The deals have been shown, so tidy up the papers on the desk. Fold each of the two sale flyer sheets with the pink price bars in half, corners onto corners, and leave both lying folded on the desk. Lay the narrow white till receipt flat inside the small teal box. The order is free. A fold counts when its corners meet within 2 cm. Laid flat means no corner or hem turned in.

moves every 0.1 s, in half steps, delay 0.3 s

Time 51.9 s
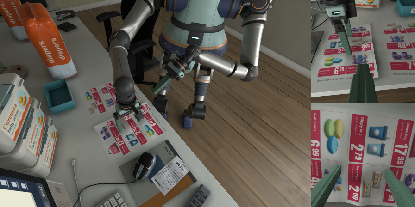C550 R479654348500600500417500445080e465596418 L500635379433559455445501584000e609619400

L453532481e456488501
L455532483e456494507
L459528484e459496510
L468522487
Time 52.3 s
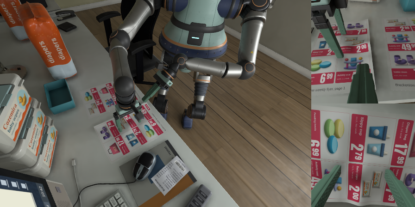C550 R479654348500600500417500445080e465596418 L489644375434560455444500583000e600613397

L483512491
L494504497
hold
hold
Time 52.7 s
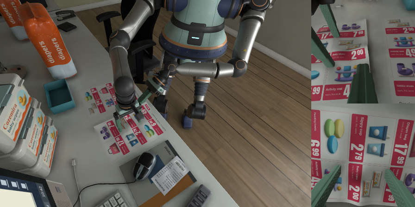C550 R479654348500600500417500445080e465596418 L480650372433560456444500583000e591612398

hold
L497502497
L494506494
L492506494
L494506494501498499500
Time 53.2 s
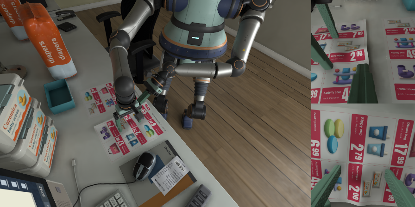C550 R479654348500600500417500445080e465596418 L479651371433560456444500583000e591612399

L494506494
L494508497500500500500
L497512500
L500512500
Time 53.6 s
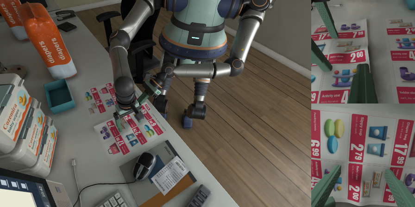C550 R479654348500600500417500445080e465596418 L478652370434561455444500583000e589611399

L501512499e499498499
L500512500e499494496
L500512500e499492496
L501512501e499494496
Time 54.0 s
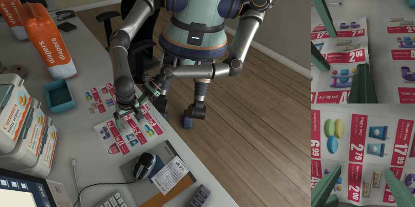C550 R479654348500600500417500445080e465596418 L477655370434560455444500583000e588612400

L501500499e501504501
hold
L500500500
hold
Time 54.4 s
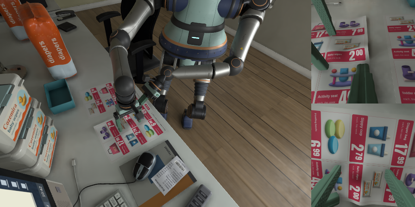C550 R479654348500600500417500445080e465596418 L477656370433560455444500583000e588610399

hold
hold
L501502501
hold
hold
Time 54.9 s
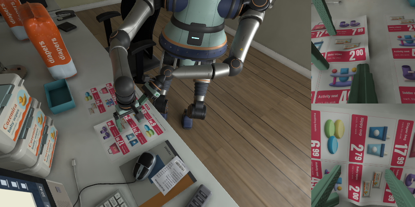C550 R479654348500600500417500445080e465596418 L477656370434560455444500583000e588611400

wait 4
R500502500
R500506500
R500508500
R500508500
R499508499
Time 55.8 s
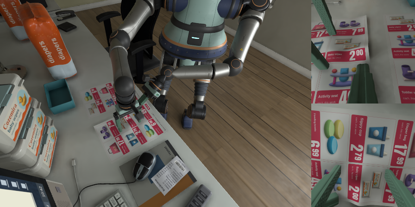C550 R479654348500600500417500445080e465596418 L477656370434560455444500583000e588611400

R499508499
R501508499
R501510499
R500510500
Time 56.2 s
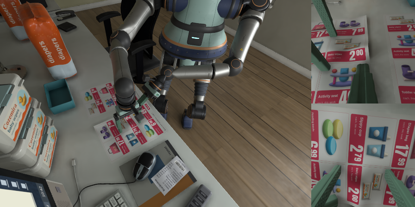C550 R478656348500600500417500445080e465597418 L477656370434560455444500583000e588611400

R499510501
R499510501
R500500500 L500500500
hold
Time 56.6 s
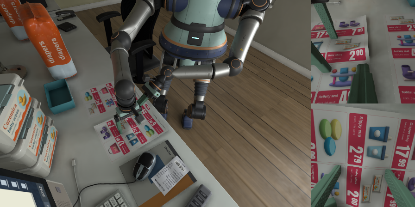C550 R479658348501600500417500444080e466598418 L477656370434560455444500583000e588611400

hold
hold
hold
hold
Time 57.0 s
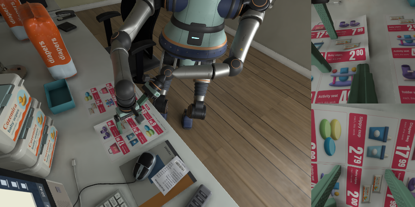C550 R479658348501600500417500445080e466597418 L478656370434560455444500583000e588611400

R499502501
R499504501
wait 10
R499504501501502501494 L499502499e499492496
L497502497e496492496
R500504500500500500490 L497502497e496496499
